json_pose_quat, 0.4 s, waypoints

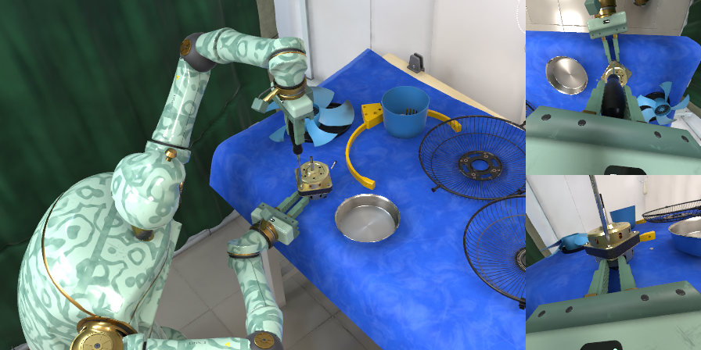R 523 287 21, 53 85 0, 85 -53 0, 18. L 529 291 233, 0 0 -100, -56 83 1, 29. Camera 741 -851 1253, -18 69 -70, 98 14 -12
{"right": {"position": [0.523, 0.287, 0.021], "rotation": [0.343, -0.620, -0.341, -0.618], "gripper": 0.018}, "left": {"position": [0.529, 0.291, 0.233], "rotation": [0.002, 0.290, -0.957, -0.003], "gripper": 0.029}}

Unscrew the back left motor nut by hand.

{"right": {"position": [0.523, 0.288, 0.024]}, "left": {"gripper": 0.000}}
